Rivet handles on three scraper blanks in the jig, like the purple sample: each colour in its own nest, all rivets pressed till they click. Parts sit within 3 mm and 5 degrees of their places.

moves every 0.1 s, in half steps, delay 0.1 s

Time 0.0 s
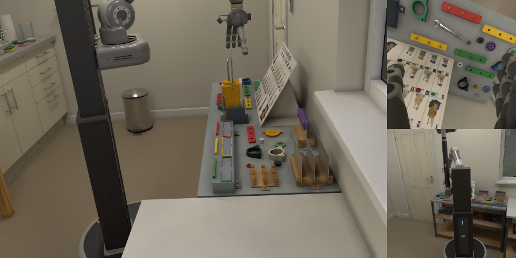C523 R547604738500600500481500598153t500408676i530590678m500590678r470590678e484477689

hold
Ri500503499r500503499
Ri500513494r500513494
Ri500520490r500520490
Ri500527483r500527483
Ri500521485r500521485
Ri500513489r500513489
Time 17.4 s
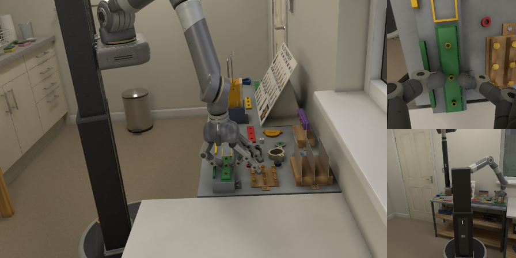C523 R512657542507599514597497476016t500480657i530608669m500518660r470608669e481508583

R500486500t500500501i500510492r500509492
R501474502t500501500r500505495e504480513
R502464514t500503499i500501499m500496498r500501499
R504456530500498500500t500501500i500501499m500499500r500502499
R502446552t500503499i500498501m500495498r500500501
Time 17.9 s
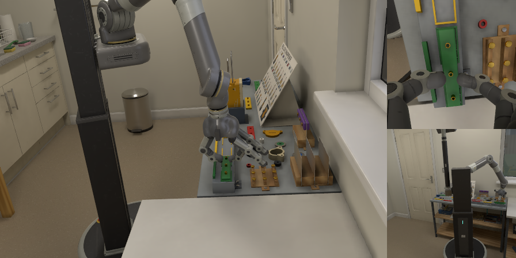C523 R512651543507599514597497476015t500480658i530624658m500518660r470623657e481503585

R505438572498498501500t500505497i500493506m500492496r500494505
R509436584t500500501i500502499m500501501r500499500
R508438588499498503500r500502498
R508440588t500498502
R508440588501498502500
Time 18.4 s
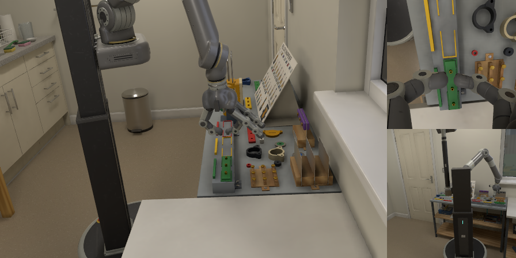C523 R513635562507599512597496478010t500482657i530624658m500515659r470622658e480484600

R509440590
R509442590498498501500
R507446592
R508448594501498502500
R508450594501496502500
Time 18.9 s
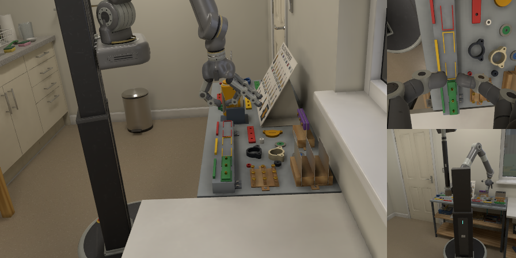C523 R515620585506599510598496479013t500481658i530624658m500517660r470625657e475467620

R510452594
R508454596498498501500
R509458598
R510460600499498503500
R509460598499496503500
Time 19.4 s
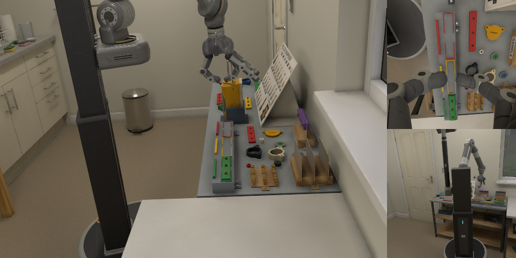C523 R518605614506599509598496481013t500481658i530624658m500517660r470625657e466456639

R510462600
R510464602498498501500
R510468602498496501500
R508470602
R508472602498498501500
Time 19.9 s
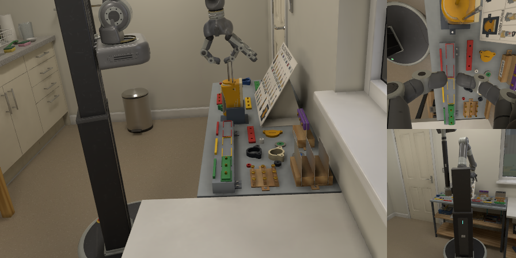C523 R520595642505600506599496484013t500481658i530624658m500517660r470625657e455450652

R508476602498498501500
R509484604498496501500
R510494606
R508504607500498500500
R503514606498498501500
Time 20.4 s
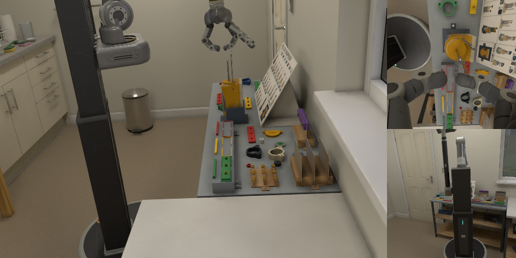C523 R522590671505600504599496487013t500481658i530624658m500517660r470625657e451450661

R502526602498496501500
R502536601
R502548594500498500500
R499558587
R497570581500498500500
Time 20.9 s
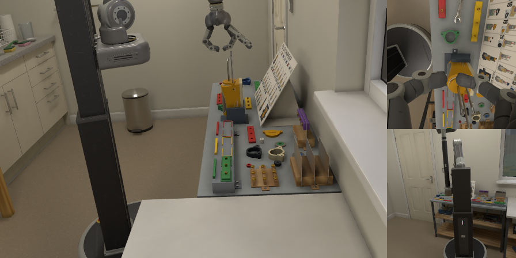C523 R523597697504600502599497489013t500481658i530624658m500517660r470625657e460455674

R497576573
R497582566499498498500
R495586561
R494588559
R495590556502498499500
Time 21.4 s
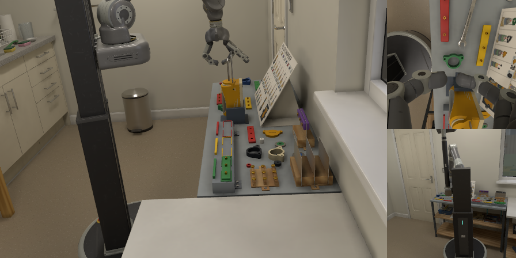C523 R522620720503600500599497490013t500481658i530624658m500517660r470625657e472469692

R495590554
R495590554499498498500
R494588552
R495582548
R497564535
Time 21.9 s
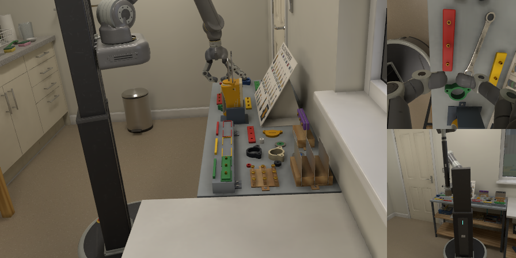C523 R520645736503600499600497492013t500481658i530624658m500517660r470625657e480489709

R498544520
R498522507
R500506500
hold
hold
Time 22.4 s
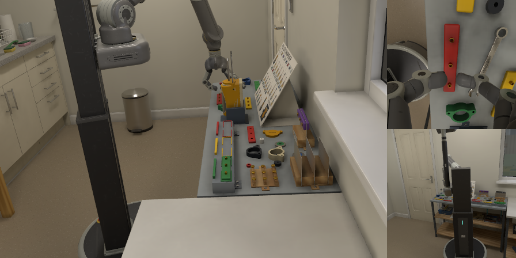C523 R519656741504600500600496492013t500481658i530624658m500517660r470625657e482498715

R499518498
R497536497500498500500
R497544497
R499540498
R499530498
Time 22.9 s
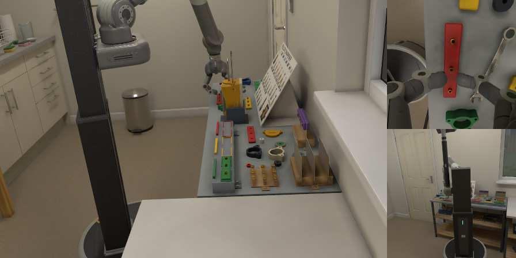C523 R519662741503600500600497493013t500481658i530624658m500517660r470625657e484503716

R502520499
R502510499
hold
Rt500499501
hold
Rt500504501m500496500
Rm500495500
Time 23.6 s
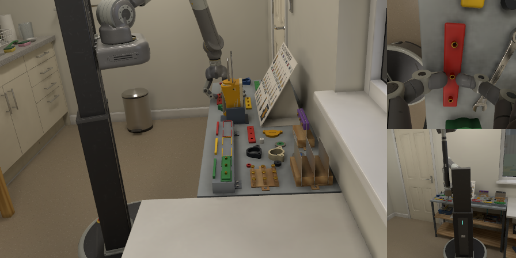C523 R519667740504600500600496493012t500482657i530624658m500517660r470625657e485507717

Rm500495500
Rt500504500m500501500
Rm500501500
Rt500504500
Rt500500501
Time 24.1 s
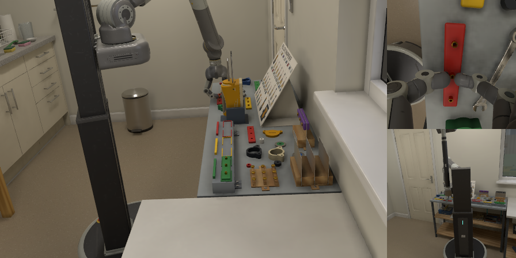C523 R519667740504600500600497493006t500486658i530624658m500515660r470625657e485507717

Rt500505496i500499501m500487493r500497503
Rt500512491i500496504m500475484r500493506
Rt500518487i500492507m500469477r500493506
R500500500i500491507m500470478r500492506
R500494500t500519487i500492506m500469477r500492506
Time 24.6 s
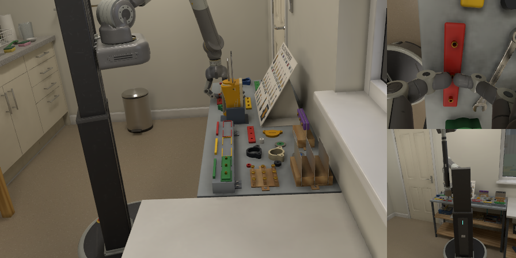C523 R519667740504600500600496493002t500488657i530618663m500513659r470619662e485507717

R499486498i500492506m500469477r500492506
R500468494i500492505r500492505
R501450489r500492505
R499428479r500492505
R499410471i500495503r500492505
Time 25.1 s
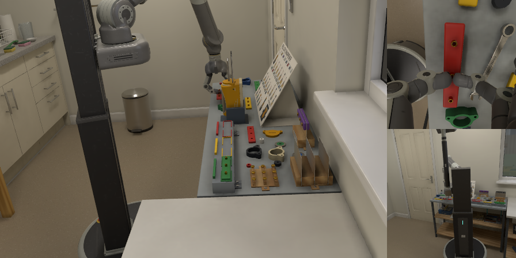C523 R519658739504600500600496493002t500488657i530606671m500512660r470606671e484501715

R499400465i500494503r500493504
R500398462
R500400462499502503500i500496502
R498402461i500496502
R498402461
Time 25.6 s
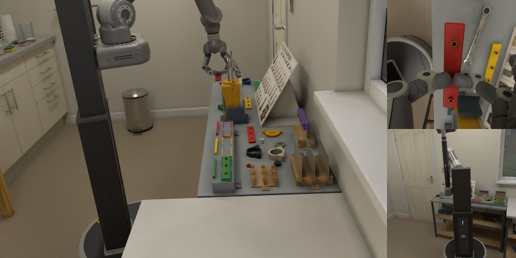C523 R519631729504600500600496492002t500488657i530599674m500512660r470599675e476478703

R499402458
R500402456
R500406449i500498501r500499500
R498410444
R498416435
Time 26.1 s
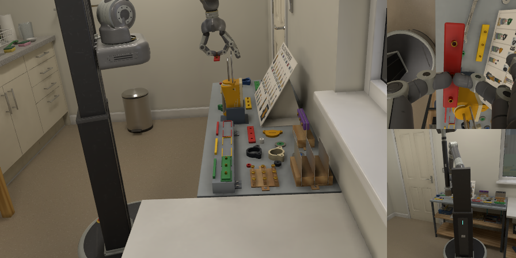C523 R519606718504600501600496492002t500488657i530596676m500512660r470598675e463460686

R496424425i500499500r500497501
R498432417
R498446410
R495458403
R496470398499502503500
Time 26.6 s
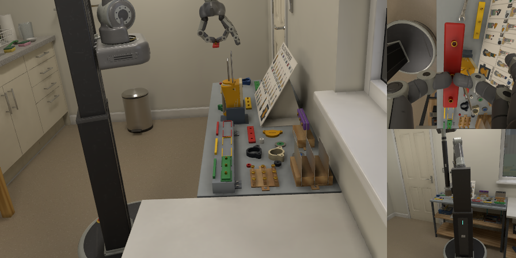C523 R518585694504600501600496492001t500488657i530595676m500512660r470595676e448450669

R497482396
R495494394
R494502392
R495510394
R495518394
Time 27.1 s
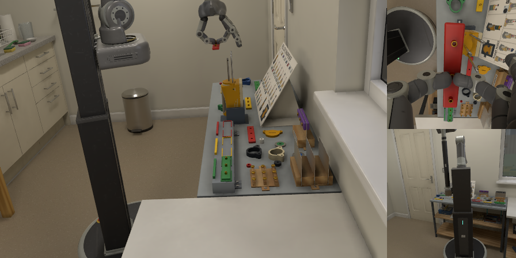C523 R516583664503600501600497491001t500488657i530595676m500512660r470595676e442447658

R493524397
R494528399
R492534399
R493542401
R493550408
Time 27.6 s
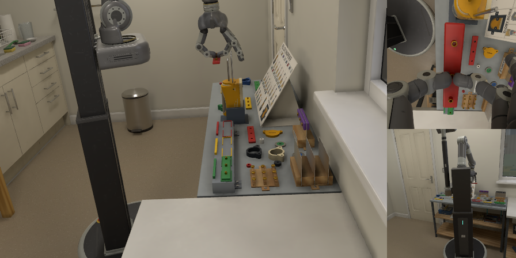C523 R514590638503600501600498491001t500488657i530595676m500512660r470595676e447448654

R493560414
R492574431
R492588450
R491596480
R491602505
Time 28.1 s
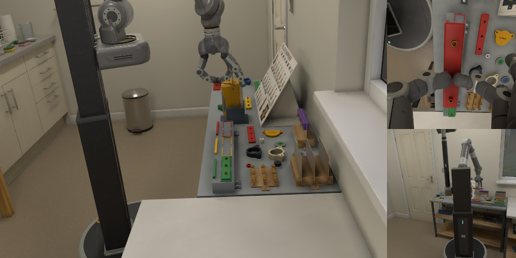C523 R512611617502600501600498491001t500488657i530595676m500512660r470595676e467456646

R492602521
R494600532
R494598533
R495592531
R497570524
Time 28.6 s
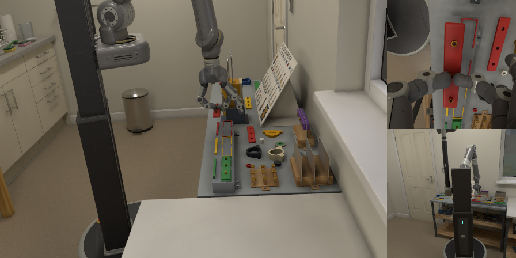C523 R510640623502600500600498491001t500488657i530595676m500512660r470595676e487472635

R499546517
R499522509
R499506504
hold
hold
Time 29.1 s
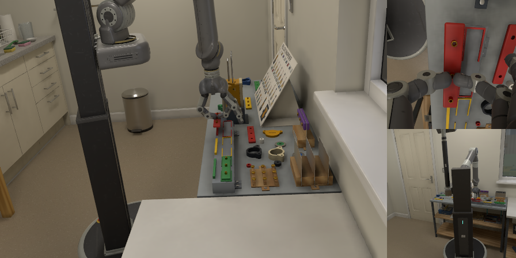C523 R510648625503600500600497491001t500488657i530595676m500512660r470595676e495481630

R515508493502502499500
R530518488504502499500
R539522485506500498500
R539522485505498496500
R524520490503500497500
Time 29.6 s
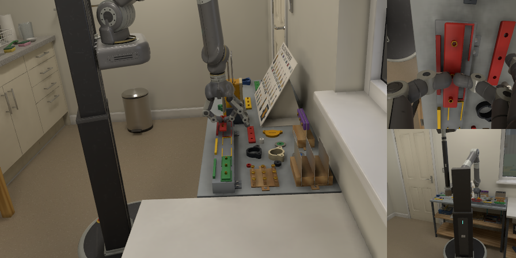C523 R516652623504600503599497490001t500488657i530595676m500512660r470595676e497485627

R511520496
R504514499
R500508500
R500506500
R500506500
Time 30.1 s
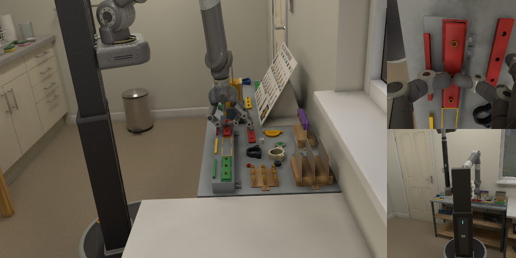C523 R519657622505600504599496490001t500488657i530595676m500512660r470595676e499490623

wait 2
Rt500510494m500483490
Rt500500501m500499500
Rt500498500m500501500
Rt500497500m500503500
Rt500496500m500504500
Rt500493500i500509496m500505500r500509496
Rt500492501i500518490m500505500r500519490
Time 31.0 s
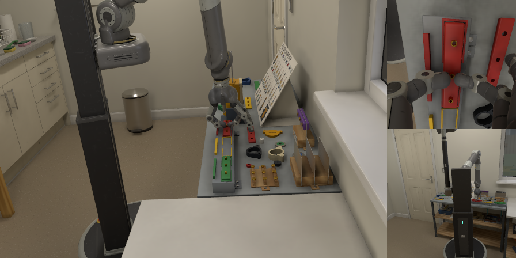C523 R519657622505600504599496490006t500486657i530595676m500515660r470595676e499491622

Rt500493501i500519489m500505500r500522486
Rt500494502i500516489r500518487
Ri500513490m500501501r500512491
R500494500t500498502i500510492m500498501r500508493
R500482500t500503500i500504496m500496498r500502498
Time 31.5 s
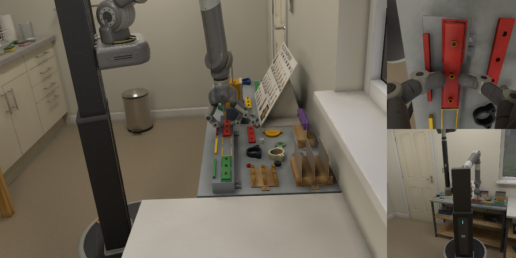C523 R519657622505600504599496490019t500479657i530618662m500521660r470621660e499491622

R504468501500498500500t500510496i500497503m500488493r500495504
R509458501500494500500t500515493i500493506m500481489r500492506
R521446501500486500500t500501500i500502498m500499501r500502498
R537432505500476500500t500495503i500504496m500508506r500506495e478454556
R550422505500470500500i500505496
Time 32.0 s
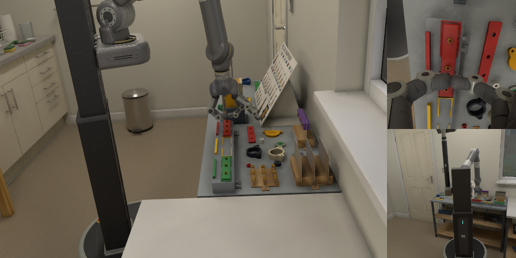C523 R521647622505600504600495496000t500487654i530618663m500507654r470618662e495483628

R555422507500466500500i500505496
R556428509498466501500i500505496
R554436516498466501500
R554444529498466501500
R552452542500466500500
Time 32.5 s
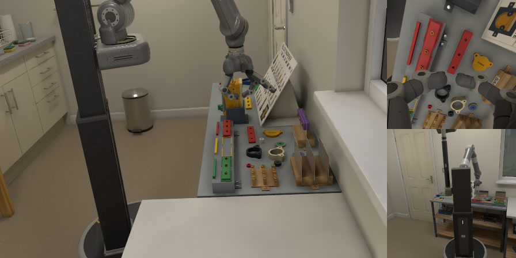C523 R536627625504600505596495528013t500481658i530624658m500516660r470624657e488472640

R554460554500464500500
R552468563500466500500
R549474572500466500500
R548480581499466498500
R548486587499466498500
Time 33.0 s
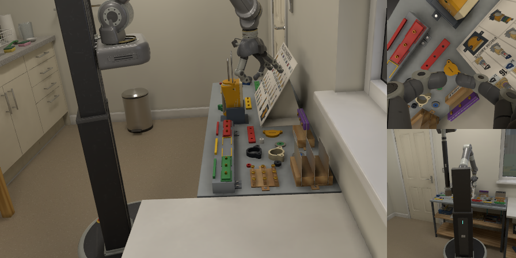C523 R549617638502600505583495555013t500481658i530625657m500516660r470624657e487470648

R545492591498468501500
R541498592500468500500
R534504592499466498500
R529510587499466498500
R522516587499466498500
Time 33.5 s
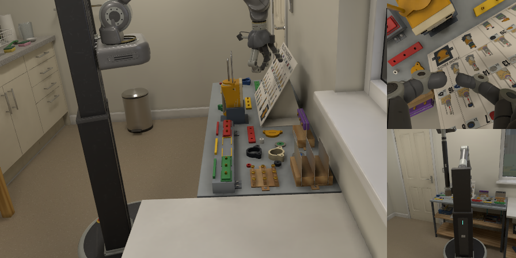C523 R562614666501600504558496581013t500481658i530625657m500516660r470624657e492475658

R514524582499466498500
R505532578499466498500
R498540572499466498500
R490548571500466500500
R481556565500466500500
